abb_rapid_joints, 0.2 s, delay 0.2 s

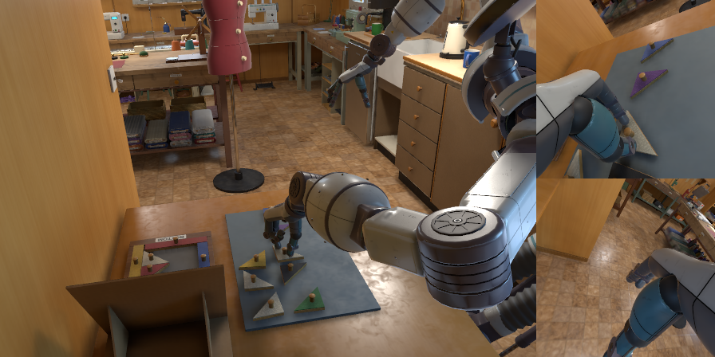R joints 30 142 -34 122 -24 5 154, 560 -546 225, 0 0 -100, 100 0 0, 119, tips 21 -14 152, 30 130 154, 6 130 155. L joints 114 67 -97 121 59 -47 35, 665 224 42, -1 0 -100, -86 51 1, 12, tips 21 -35 153, 23 -82 155, 9 -54 93. Torso joints 353. Base. Camera 433 1197 738, 24 -87 -44, -97 -25 -4
T_ROB_R: MoveAbsJ [30.1,141.9,-34.0,122.5,-23.7,5.4,154.4], vmax, fine, tool0;
T_ROB_R: g_MoveTo 119.0;
T_ROB_R: Set_thumb [21.3,-13.6,151.9];
T_ROB_R: Set_index [29.9,129.6,153.6];
T_ROB_R: Set_middle [5.8,130.3,154.5];
T_ROB_L: MoveAbsJ [113.7,66.8,-97.0,121.1,58.6,-46.7,35.0], vmax, fine, tool0;
T_ROB_L: g_MoveTo 12.2;
T_ROB_L: Set_thumb [21.1,-35.2,153.4];
T_ROB_L: Set_index [23.0,-81.5,155.4];
T_ROB_L: Set_middle [8.9,-54.1,92.5];
Set_torso [352.8];
Set_base [0.0,0.0,0.0];

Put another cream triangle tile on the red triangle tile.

T_ROB_R: Set_thumb [21.2,-13.5,151.9];
T_ROB_R: Set_index [30.0,129.5,153.6];
T_ROB_L: MoveAbsJ [113.6,66.7,-97.0,121.1,58.4,-46.7,35.1], vmax, fine, tool0;
T_ROB_L: g_MoveTo 3.7;
T_ROB_L: Set_thumb [21.1,-41.2,153.4];
T_ROB_L: Set_index [24.0,-74.5,155.4];
T_ROB_L: Set_middle [8.8,-54.1,92.7];
